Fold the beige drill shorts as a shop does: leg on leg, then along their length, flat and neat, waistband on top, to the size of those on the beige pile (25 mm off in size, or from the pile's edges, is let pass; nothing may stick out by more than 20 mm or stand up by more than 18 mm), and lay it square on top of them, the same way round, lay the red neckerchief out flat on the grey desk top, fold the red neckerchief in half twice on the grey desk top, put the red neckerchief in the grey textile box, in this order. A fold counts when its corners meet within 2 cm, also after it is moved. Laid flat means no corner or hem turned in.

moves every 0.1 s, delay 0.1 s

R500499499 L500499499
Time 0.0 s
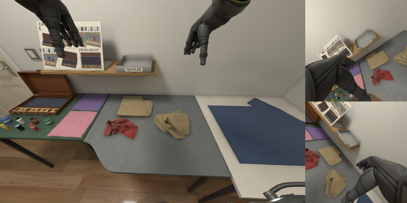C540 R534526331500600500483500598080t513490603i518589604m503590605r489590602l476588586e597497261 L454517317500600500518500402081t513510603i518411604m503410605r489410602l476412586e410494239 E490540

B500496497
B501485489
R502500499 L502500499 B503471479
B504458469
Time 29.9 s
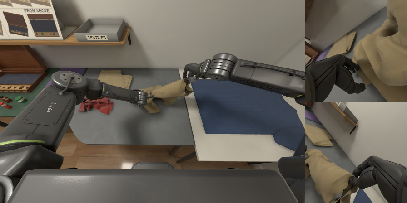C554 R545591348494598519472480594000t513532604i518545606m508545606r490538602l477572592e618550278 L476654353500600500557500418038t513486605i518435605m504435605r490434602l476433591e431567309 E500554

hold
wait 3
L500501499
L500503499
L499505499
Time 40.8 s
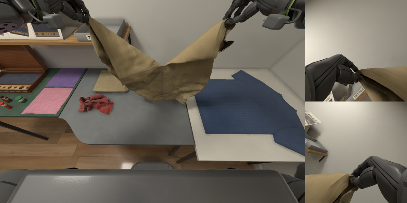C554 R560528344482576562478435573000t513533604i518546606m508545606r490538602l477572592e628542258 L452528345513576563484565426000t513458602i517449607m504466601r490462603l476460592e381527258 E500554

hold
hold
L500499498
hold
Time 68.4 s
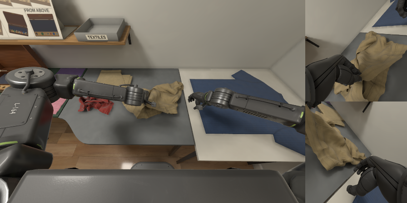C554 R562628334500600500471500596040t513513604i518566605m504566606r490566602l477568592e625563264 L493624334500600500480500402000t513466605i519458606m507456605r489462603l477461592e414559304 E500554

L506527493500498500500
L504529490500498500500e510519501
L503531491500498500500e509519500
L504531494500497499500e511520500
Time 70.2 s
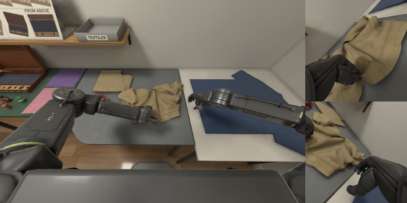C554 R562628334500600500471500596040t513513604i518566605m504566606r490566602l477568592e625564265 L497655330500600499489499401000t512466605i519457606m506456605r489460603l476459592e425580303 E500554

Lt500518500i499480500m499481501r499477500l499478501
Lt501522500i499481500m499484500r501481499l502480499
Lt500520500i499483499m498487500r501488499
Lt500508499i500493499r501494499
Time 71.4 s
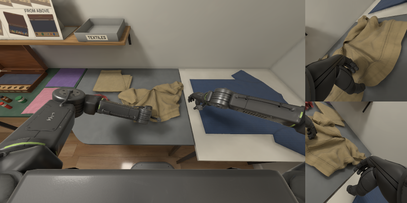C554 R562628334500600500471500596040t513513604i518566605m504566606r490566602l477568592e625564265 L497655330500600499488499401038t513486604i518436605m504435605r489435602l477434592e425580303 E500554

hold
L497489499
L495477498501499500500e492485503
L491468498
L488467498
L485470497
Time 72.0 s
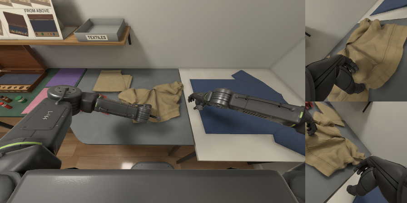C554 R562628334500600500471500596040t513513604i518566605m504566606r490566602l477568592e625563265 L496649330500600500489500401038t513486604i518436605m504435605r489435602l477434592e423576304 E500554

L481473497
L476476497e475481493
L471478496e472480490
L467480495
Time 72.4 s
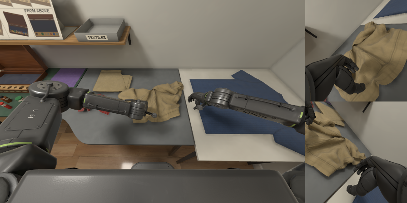C554 R562628334500600500471500596040t513513604i518566605m504566606r490566602l477568592e625563265 L489638329500600500489500401038t513486604i518436605m504435605r489435602l477434592e413568301 E500554

L463482494
L461486494
L459489494500500500500
L460493494e466488472
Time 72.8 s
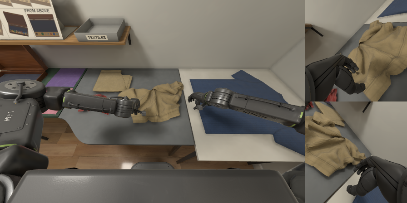C554 R562628334500600500471500596040t513513604i518566605m504566606r490566602l477568592e625563265 L478632328500600500489500401038t513486604i518436605m504435605r489435602l477434592e403564296 E500554

L463495495e470488473
L475497496
hold
hold
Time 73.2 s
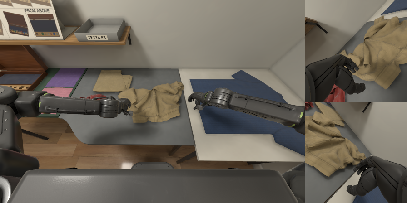C554 R562628334500600500471500596040t513513604i518566605m504566606r490566602l477568592e625563265 L465631326500600500489500401038t513486604i518436605m504435605r489435602l477434592e393560287 E500554

hold
hold
R490509501500504500500m500499500r500499500 L503507499500494500500
R481519503500507500500t500501500i500499500l500498500 L507515498500487500500
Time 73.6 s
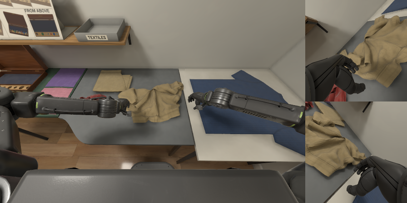C554 R562628334500600500471500596040t513513604i518566605m504566606r490566602l477568592e625563265 L464631326500600500489500401038t513486604i518436605m504435605r489435602l477434592e392560286 E500554

R475528505500510500500 L509523498500483500500
R476531505500510500500 L510527498500483500500
R478533505500510500500 L509530498500485500500
R480535504500509500500 L509532497500486500500e523524513
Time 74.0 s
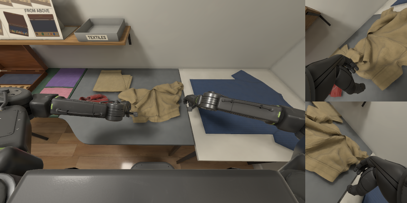C554 R555637335500600500481500598038t513514604i518565605m504565605r490565602l477567592e620570272 L467638326500600500506500400038t513486604i518436605m504435605r489435602l477434592e398567291 E500554

R482538504501509500500 L508536498500487500500e524525511
R485538504501508500500 L507538499500488500500e524523510
R491528503 L504528499
hold
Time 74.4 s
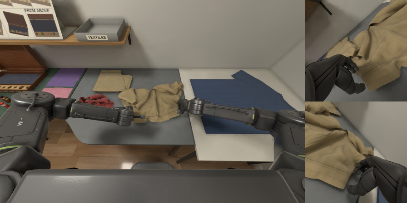C554 R549650337500600500492500600038t513514604i518565605m504565605r490565602l477567592e613580278 L470650325500600500523500403038t513486604i518436605m504435605r489435602l477434592e406575295 E500554

L500503498501499500500
hold
L500499499
hold
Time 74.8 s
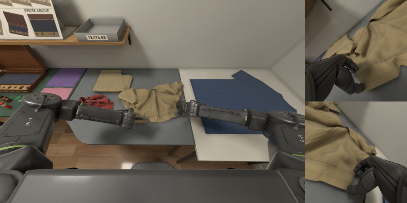C554 R548653338500600500494500600038t513514604i518565605m504565605r490565602l477567592e611582279 L471654325500600500526500403038t513486604i518436605m504435605r489435602l477434592e408578295 E500554

R499500499
R499502499 L500502499
R500504499 L500504499
R500506499 L500506499
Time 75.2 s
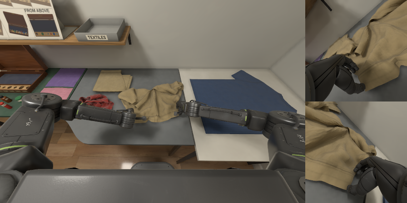C554 R548654338500600500494500600038t513514604i518565605m504565605r490565602l477567592e611582279 L471654325500600500526500403038t513486604i518436605m504435605r489435602l477434592e408578295 E500554

R500506499 L500506499
R500506499 L500507499
R500506499 L499507499
R500506499 L499507500
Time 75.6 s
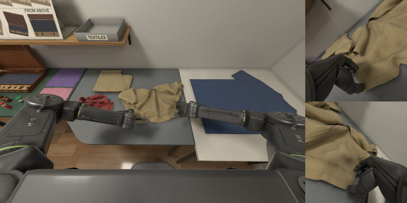C554 R548656338500600500494500600038t513514604i518565605m504565605r490565602l477567592e610584279 L471656325500600500526500403038t513486604i518436605m504435605r489435602l477434592e409579295 E500554

R500507499 L499506500
R500507499 L500506499
R500499499 L500500499
Li500499501
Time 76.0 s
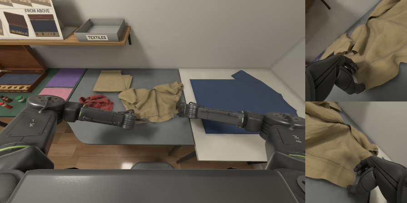C554 R548658338500600501494499600038t513514604i518565605m503564605r490565602l477567592e610585279 L471658326500600500526500403037t513486604i518436605m504436605r489435602l477434592e409580296 E500554

Lm499500501
Ri500499500 Lt500501500
hold
L499500499t500500501m500499500
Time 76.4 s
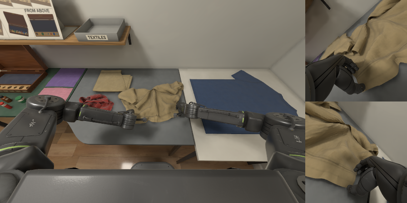C554 R548658338500600500494500600038t513514604i518565605m503564605r490565602l477567592e610584279 L471657325500600500526500403038t512486605i518436606m503436605r489435602l477434592e409580295 E500554

hold
R499500500 L499501499i499499500
R499501500
R499502499i499499501 Lt500501500i500499499
L500502499
hold
Lt500501499m501499500
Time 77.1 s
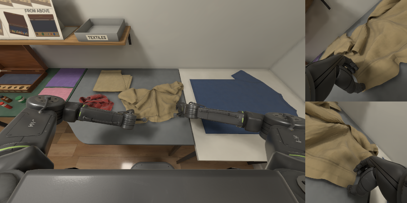C554 R548658338500600501494499600037t513514604i517564606m503564605r490565602l477567592e610584279 L471658326500600500526500403038t513485605i518435605m503435605r489435602l477434592e409580295 E500554

Li500501500
Ri500500499
Ri501501499 Lt500501500
R500502499
R500502499m500501500 Li500500501
Rt500502500i500499500m500498500r500498500 Lt500499501i500501501m500502501r500502500
Rt500504500i500496500m500495500r500495500l500497500 Lt500496500i500504500m500505500r500505500l500503500
Rt500504500 L499502499t500496500i500506500r500505500
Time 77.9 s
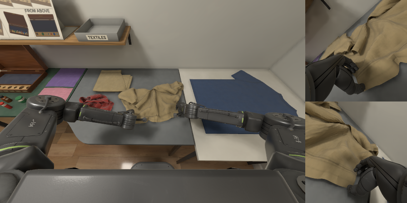C554 R548658338500600501494499600036t513515604i518564605m504564605r490564602l477566592e610584279 L471658326500600500526500403037t512486604i517436606m504436605r489436602l477434592e409580295 E500554

R500502499t500504500i500496500m500495500r500495500 Lt500495500i500506500m500505500r500505500l500503500
Rt500504500i500496500m500495500r500495500l500497500 Li500505500m500505500r500505500l500503500
R500503499m500495500r500495500 Lt500496500i500506500m500505500r500505500l500504500
Rt500504500i500496500m500495500r500495500l500497500 Lt500495500i500507500m500505500r500505500
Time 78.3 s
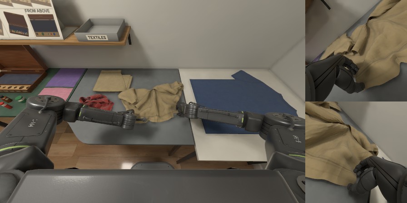C554 R548658338500600501494499600029t513518604i518560605m504559605r490558602l477563592e610584279 L471658326500600500526500403030t512483605i518441606m504441605r489442602l477437592e409580295 E500554

Rt500504500m500495500r500495500l500496500 Lt500495500i500507500m500505500r500505500l500504500
R500502498t500505500i500497501m500495500r500495500 L500502499t500494500i500508499m500505500r500505500l500505500
Rt499505500i500497501m500495500r500495500l500495500 Lt500494500i500508499m500505500r500505500l500505500
R500503498t499505500i500496500m500495500r500495500l500495500 L500502499t500494500i500508499m500505500r500506500l500506500
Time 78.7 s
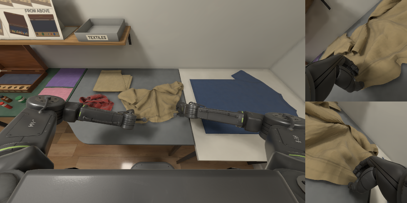C554 R548658338500600501494499600021t513522605i517557605m504554606r490551602l477558592e610584279 L471658326500600500526500403020t512480605i518448606m504447606r489449602l477443592e409580295 E500554

Rt500506500i500494500m500494500r500495500l500494499 Lt501493500i500507500m500506500r500506500l500506500
Rt500506500i500494500m500494500r500495500l500494499 Lt501492500i500506500m500506500r500506500l500506500
R500502498t500507500i500494500m500494500r500495500l500494500 Lt501492499i500507498m500506499r500506500l500506500
R500503498t500508499i500493499m500493499r500495500l500495500 Lt500491499i500508497m500506499r500506500l500506499
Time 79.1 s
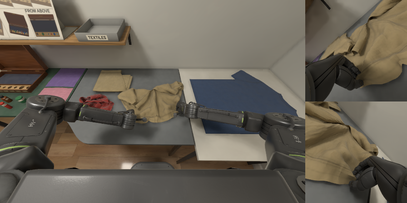C554 R548658339500600501494499600013t513525605i517553606m503549606r490546602l476552591e610584279 L471657326500600500526500403010t512476605i518454607m504452606r489455603l476450592e409580295 E500554

Rt500509499i500492499m500493499r500495500l501495500 L499501499t501497499i500507498m500506499l501507499
R500503499t500509499m500493499r500496500l501495500 L499501499t501497499i499502499m500506499r500503499l501506500
Rt500504499i500499500m500493499r500497500l500495500 Li499500500m500506499
R500502498t501518494i500492497m501494497l500495500 L500502499t502483495i499506497m500503498
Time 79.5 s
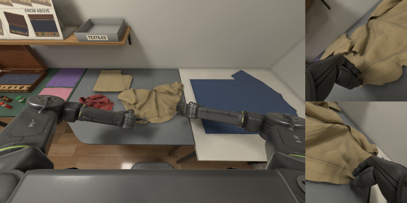C554 R548657338500600501494499600006t512528606i518549606m503544607r490540602l477545592e610584279 L471657325500600500526500403004t512475605i518458606m504458606r489461602l477458592e409580295 E500554

Rt503531487i499484494m501491495 L500502499t504470488i499512494m500506496
Rt505541478i498478490m501488493 Lt506461480i498518491m501509494
Ri498479490
R500503499 Lt507462480i500518490
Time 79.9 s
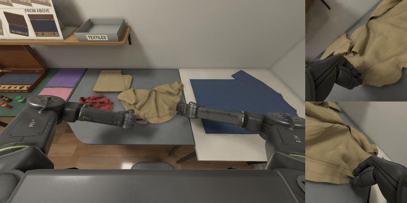C554 R548657338500600501494499600001t513532605i519547606m505544607r490538602l477540592e610584279 L471657325500600500526500403001t510472605i516459605m501459605r489462602l477460592e409580295 E500554

L499502500t507462480m503510495
Li498520490
R499502499
Lm503511494
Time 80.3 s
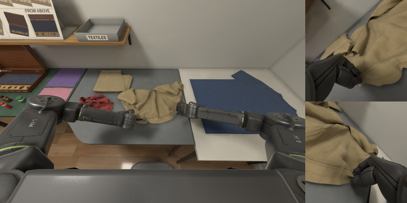C554 R548657338500600501494499600001t513532605i518547606m506545607r490538602l477540592e610584279 L471658326500600500526500403000t511471605i517457606m501458606r489462602l477460592e409580295 E500554

Lt506462480
Li497521489
R500503499 Lm502512494
hold
R500502500
Lt506462479
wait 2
R500493499 L500493499500502500500
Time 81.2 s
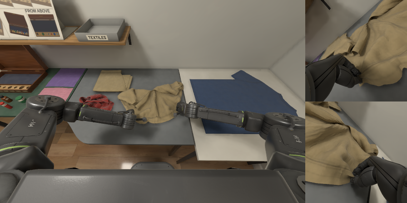C554 R548657338500600500494499600001t513532605i518547606m506545607r490538602l477540592e610584279 L471657326500600500526500403000t512471605i518458606m503458606r489462602l477460592e409580295 E500554

R500484499499500500500 L500484499499504500500
R499474499 L500474500500506500500
R499469499500501500500 L500469500500507500500
R499467499501501500500 L499467501501507500500e490477501
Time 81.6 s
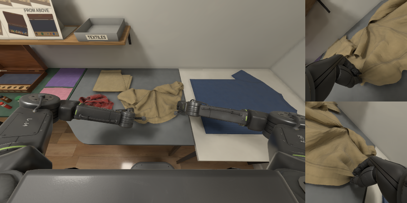C555 R548652338500600500494500600001t513533605i518547606m506545607r490538602l477540592e611582278 L471652325500600500521500402000t512470605i518458606m503457607r489462602l477460592e407577294 E500554

R499466500502501500500 L498466503502506501500e493472504
R499465501504502500500 L497465507504506501500e495468505
R499465501505502500500 L496465510505506501500e494471502
R498466501507502500500 L495466513507506501500e491476498
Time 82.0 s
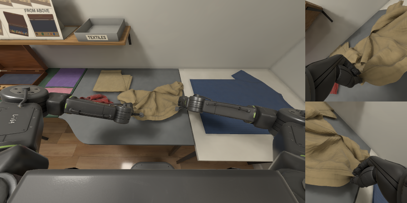C554 R547638338500600504496496600001t513533605i518547606m506545607r490538602l477540592e614577278 L470638328499600504512504401000t512470605i518457606m503457607r489462602l477460592e403566295 E500554

R498467502509502500500 L494467515509505501500e489481495
R497469502510503500500 L493469517510505501500e490484494
R497471503510503500500 L493472518511504500500
R497474503511503500500 L493475518511503500500
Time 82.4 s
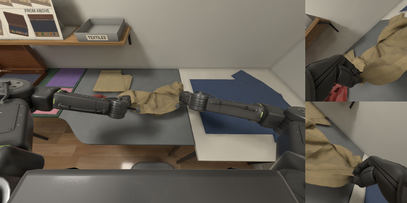C554 R547628340500599513499487599001t513533605i518547606m506545607r490538602l477540592e615575278 L468628333499599514507514401000t512470605i518457606m503457607r489462602l477460592e400561294 E500554

R498478503510502500500 L493478517510502501500
R498486501507502500500 L495485511507502501500
L497492505
hold
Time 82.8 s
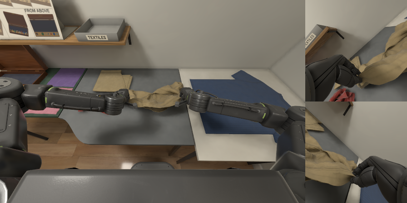C554 R546621341501597524502476597001t513533605i518547606m506545607r490538602l477540592e615575278 L466621339499597524504524403000t512470605i519457606m503457607r489462602l477460592e397558292 E500554

R500499499
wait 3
R500490503503499500500 L499490503502500500500
R499480507505499500500 L498481508504501500500
R499472511506500500500e500490505 L497473512506501500500e496487498
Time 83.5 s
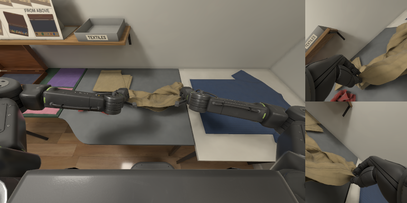C554 R546620342500597526501474597001t513533605i518547606m506545607r490538602l477540592e615574278 L466620340499597526504526403000t512470605i519457606m503457607r489462602l477460592e397558291 E500554

R499470512506500500500e500488506 L496470513506502500500e495485496
R499468513507500500500e499489506 L496467513507501500500e495485495
R499466513507500500500e500489505 L496466514507501500500e494486493
R499464513508500500500 L496464514508501500500e496486495
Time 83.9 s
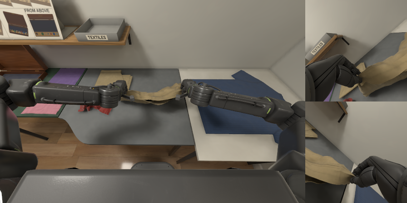C554 R546608347501594534501466594001t513533605i518547606m506545607r490538602l477540592e615570280 L464607346499594534502534406000t512469605i519457606m503457607r489462602l477460592e395551289 E500554

R499462513508500500500 L496463515508502500500
R499461514508500500500 L496461515508502500500
R498460514508500500500 L496460515508501500500
R498458514508500500500 L495459515508501500500
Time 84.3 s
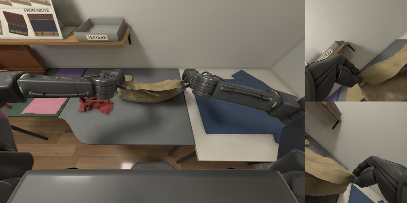C554 R545596352501591541501459591001t513533605i518547606m506545607r490538602l477540592e615567281 L463596351500591541500541409000t512469605i519457606m503457607r489462602l477460592e393548288 E500554

R498458514508500500500e497485507 L495458515508501500500e497485494
R499457513508500500500 L495457515508501500500e498485495
R499456513509500500500m498485492 L496456514508501500500e500484496
R499456513508500500500 L496456514508500500500
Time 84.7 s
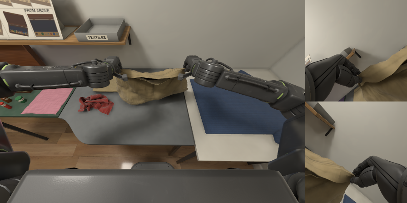C554 R545579359501586551501449586001t513533605i518547606m506546608r490538602l477540592e614561284 L462579358500586550499550414000t512469605i519456606m503457607r489462602l477460592e392542285 E500554

R499456513508500500500 L496456514508500500500
R498456512508499500500 L496456513508500499500
R498456512508500500500 L496456513508500500500
R499456511508500500500 L496457512507500500500e502486498
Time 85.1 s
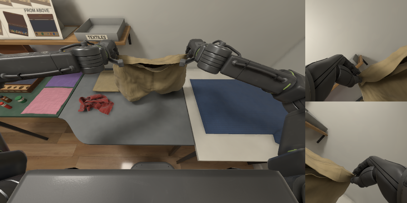C554 R544565363501582557500443582000t513534605i518547606m504546608r490538602l477540592e612557286 L460566363501582557499557418000t512469605i519456606m503457607r489462602l477460592e392538284 E500554

R499457511507500500500 L496457512507500500500m501514492e503485498
R499458510507500500500e494484507 L496458511507500500500e503486498
R499460509506500500500 L496459510507500500500m501514492
R499461508506500500500 L497461509506500500500
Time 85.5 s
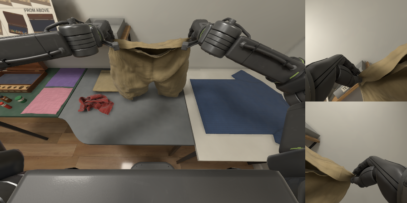C554 R544550368501577564500436577000t513534605i518548606m504546608r490538602l477540592e610552289 L459551368501577564499564423000t512469605i519456606m504456607r489462602l477460592e392533283 E500554

R499462508506500500500 L497462509506500500500
R499464507506500500500 L497464509506500500500
R499465507506500500500 L497465508506500500500
R500467506505500500500 L497467507505500500500e504489500
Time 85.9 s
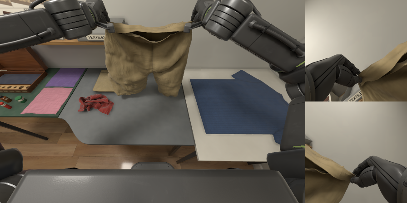C554 R543537371501573569500431573000t513534605i518548606m504546608r490538602l477540592e607548291 L458538372501573569499569427000t512469605i519456606m503457607r489462602l477460592e394530283 E500554

R500470505505500501500 L497471505504500500500
R500480502 L498480503503500500500
R500490500502500500500
L500496499
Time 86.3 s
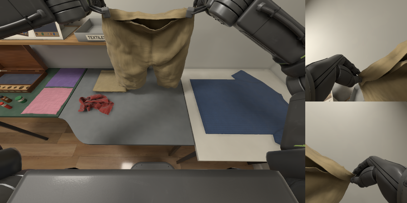C554 R543529373500569572501428569000t513534605i518548606m504546608r490538602l477540592e605545293 L457529374501570572499572430000t512469605i519456606m503457607r489462602l477460592e395527283 E500554

hold
hold
hold
hold
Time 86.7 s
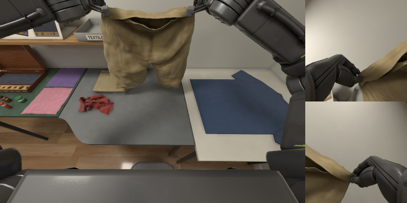C555 R543528373501569572500428569000t513534605i518548606m504546608r490538602l477540592e605544293 L457528374501570572499572430000t512469605i519456606m503457607r489462602l477460592e395527283 E500554

hold
L500499498
hold
hold
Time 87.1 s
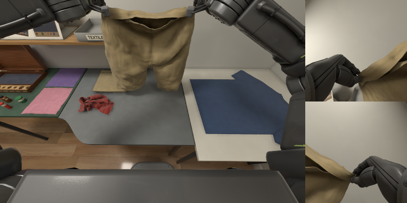C554 R543528373501569572500428569000t513534605i518548606m504546608r490538602l477540592e605544293 L457529374501570572499572430000t512469605i519456606m503457607r489462602l477460592e395527283 E500554

hold
hold
hold
hold
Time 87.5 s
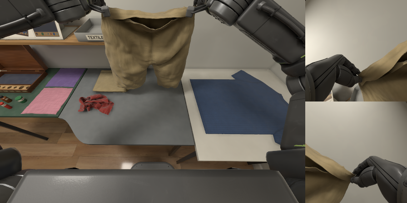C554 R543528373501569572500428569000t513534605i518548606m504546608r490538602l477540592e605544293 L457529374501570572499572430000t512469605i519456606m503457607r489462602l477460592e395527283 E500554

hold
hold
hold
hold
